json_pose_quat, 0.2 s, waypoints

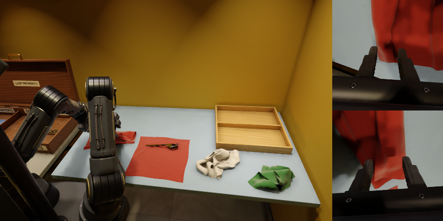R 534 -35 857, 40 0 -92, 92 -1 40, 46. L 535 117 854, 39 0 -92, -92 0 -39, 32. Base. Camera -357 -533 1634, 81 18 -56, 17 -98 -7
{"right": {"position": [0.534, -0.035, 0.857], "rotation": [0.143, 0.694, 0.690, 0.144], "gripper": 0.046}, "left": {"position": [0.535, 0.117, 0.854], "rotation": [0.140, -0.692, 0.694, -0.141], "gripper": 0.032}, "base": [0.000, 0.000, 0.000]}

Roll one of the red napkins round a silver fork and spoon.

{"right": {"position": [0.526, -0.039, 0.868], "rotation": [0.112, 0.700, 0.696, 0.111]}, "left": {"position": [0.527, 0.121, 0.865], "rotation": [0.107, -0.697, 0.700, -0.111]}}
